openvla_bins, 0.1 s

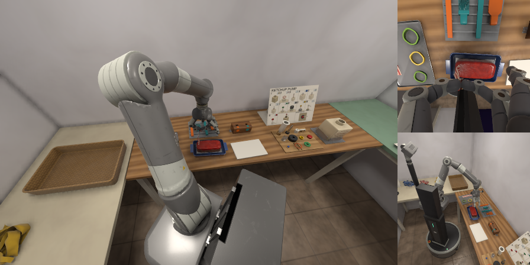R 19 -20 840, 0 67 74, 100 -5 5, 0, tips 0 -18 158, 30 101 173, 0 4 160, -30 99 174. Base. Head -62 48. Camera 803, 0 -67 -74

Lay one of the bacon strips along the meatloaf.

138 132 133 128 128 128 0 128 128 128 128 128 128 128 128 128 128 128 128 128 128 128 128 128
